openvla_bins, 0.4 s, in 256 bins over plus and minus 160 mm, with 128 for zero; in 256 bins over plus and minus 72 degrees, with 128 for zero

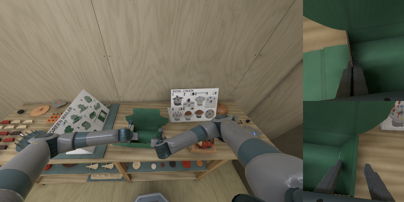R 68 280 765, 5 14 99, 100 6 -5, 55. L -145 284 811, 3 35 94, 100 5 -5, 2. Base. Camera 773, 0 -74 -67

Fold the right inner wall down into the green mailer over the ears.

127 134 138 128 128 128 109 128 128 128 128 128 128 0 128 128 128
